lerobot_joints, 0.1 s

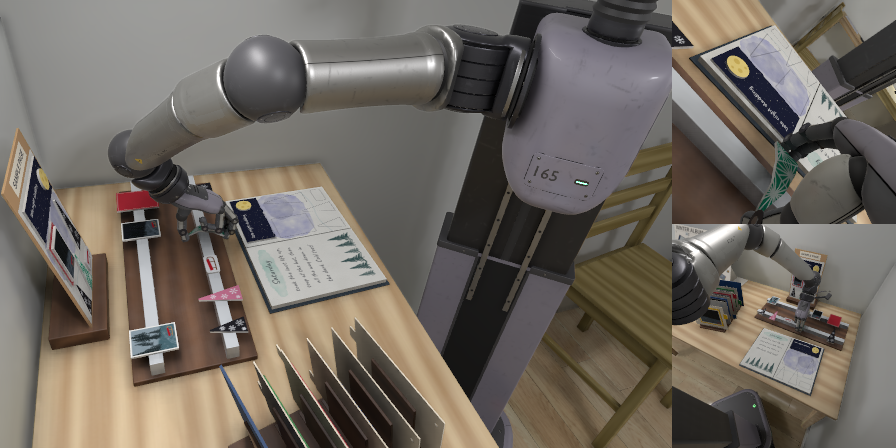R joints 98 39 -52 78 -140 74 -42, 161 -515 41, 0 -1 -100, -64 77 -1, 55, tips 13 6 104, 20 74 105, 5 73 105, -8 34 53. Torso joints 837. Base. Camera 764 -127 623, -77 -20 -61, -33 94 11
{"j1.pos": 97.9, "j2.pos": 38.7, "j3.pos": -51.8, "j4.pos": 77.9, "j5.pos": -140.2, "j6.pos": 74.4, "j7.pos": -41.7, "grip.pos": 68, "thumb_x.pos": 12.7, "thumb_y.pos": 5.7, "thumb_z.pos": 104.4, "index_x.pos": 19.6, "index_y.pos": 73.5, "index_z.pos": 105.3, "middle_x.pos": 5.5, "middle_y.pos": 73.4, "middle_z.pos": 105.1, "ring_x.pos": -8.4, "ring_y.pos": 34.2, "ring_z.pos": 53.4, "t1.pos": 836.5, "forward.pos": 0.0, "left.pos": 0.0, "turn_left.pos": 0.0}

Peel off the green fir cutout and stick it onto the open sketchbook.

{"j1.pos": 100.1, "j2.pos": 37.7, "j3.pos": -54.0, "j4.pos": 79.6, "j5.pos": -140.5, "j6.pos": 75.2, "j7.pos": -42.3, "grip.pos": 68, "thumb_x.pos": 12.5, "thumb_y.pos": 6.4, "thumb_z.pos": 104.4, "index_x.pos": 19.5, "index_y.pos": 73.4, "index_z.pos": 105.3, "middle_x.pos": 5.5, "middle_y.pos": 73.3, "middle_z.pos": 105.1, "ring_x.pos": -8.4, "ring_y.pos": 34.3, "ring_z.pos": 53.6, "t1.pos": 836.5, "forward.pos": 0.0, "left.pos": -0.1, "turn_left.pos": 0.0}
